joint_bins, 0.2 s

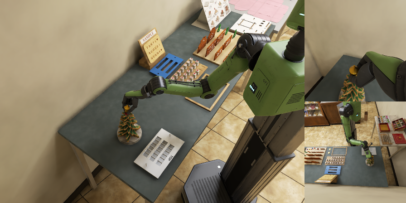R joints 12 16 105 -72 63, 581 -265 214, 40 29 -87, 64 -77 4, 3, tips 23 35 123, 16 60 124, 7 46 62, -11 43 56. Torso joints 892. Base. Camera 655 496 1159, -17 -63 -76, -97 25 1

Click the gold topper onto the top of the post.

127 129 129 128 129 0 128 128 128 128 128 128 128 128 128 128 128 128 128 128 128 128
